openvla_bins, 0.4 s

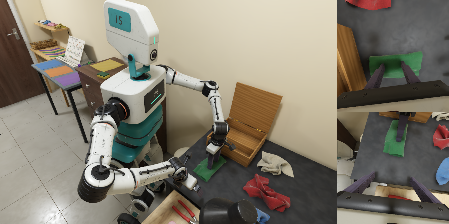R 101 359 925, 28 57 77, 74 39 -56, 128. L 252 292 1071, 0 82 58, -67 43 -60, 59. Base. Camera 883, 0 -82 -58

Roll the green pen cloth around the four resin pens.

128 128 128 128 128 128 255 134 131 123 128 128 128 118 128 128 128
